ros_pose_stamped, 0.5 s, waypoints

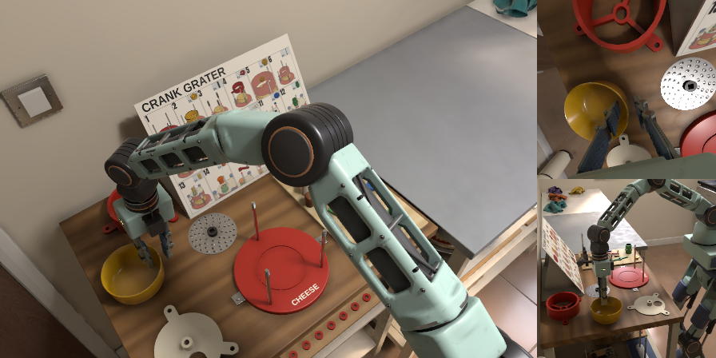R 615 203 52, 0 9 -100, 3 -100 -9, 31. Base. Camera 48 268 889, 54 -35 -77, -59 -81 -5
pose: {position: {x: 0.6148, y: 0.2034, z: 0.0516}, orientation: {x: -0.999, y: -0.014, z: -0.001, w: 0.045}}
gripper: {position: 0.0312}
base: {forward: 0.0000, left: 0.0000, turn_left: 0.000}

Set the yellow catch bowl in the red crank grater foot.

pose: {position: {x: 0.6153, y: 0.2041, z: 0.0496}, orientation: {x: -0.999, y: -0.018, z: -0.001, w: 0.045}}
gripper: {position: 0.0002}
base: {forward: 0.0000, left: -0.0001, turn_left: 0.000}
